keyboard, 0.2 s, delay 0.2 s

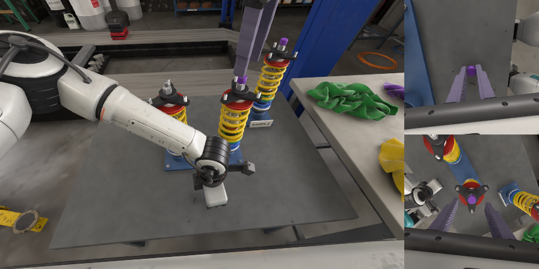R 99 181 339, -3 100 2, 56 0 83, 63. L 22 533 163, 0 100 1, 19 1 -98, 21. Base. Head -3 52. Camera 1283, 0 79 61, 100 0 0

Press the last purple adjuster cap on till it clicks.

R> d16 r20 s19 i4 j6 L> a14 r43 w3 x10
